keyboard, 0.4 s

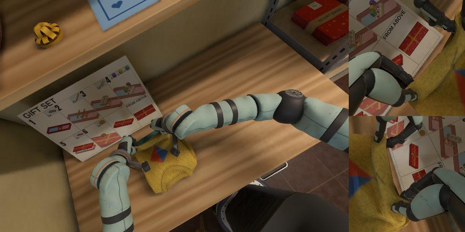R -140 557 155, -1 100 1, -92 -1 39, 1, tips 19 31 105, 18 46 107, 7 43 103. L -244 555 96, -1 100 2, 29 2 -96, 2, tips 9 -31 104, 18 -44 105, 4 -46 106. Base. Camera 655, -16 92 35, 99 17 0

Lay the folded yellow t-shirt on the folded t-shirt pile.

R> a4 f8 w5 l1 x1 L> a4 f9 w5 k1 x2
